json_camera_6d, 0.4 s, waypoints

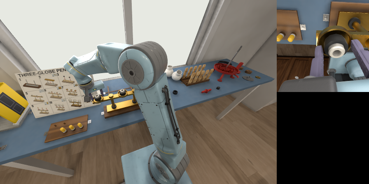R -261 34 539, 0 73 69, 83 -38 40, 48. Base. Camera 1429, 0 -72 -69
{"arm": {"position": [-0.261, 0.034, 0.539], "rotation": [-0.552, -0.574, 0.605, 0.834, -0.380, 0.399], "gripper": 0.048}, "base": [0.000, 0.000, 0.000]}

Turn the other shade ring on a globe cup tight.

{"arm": {"position": [-0.245, 0.040, 0.532], "rotation": [-0.991, -0.093, 0.099, 0.136, -0.683, 0.717], "gripper": 0.048}, "base": [0.000, 0.000, 0.000]}
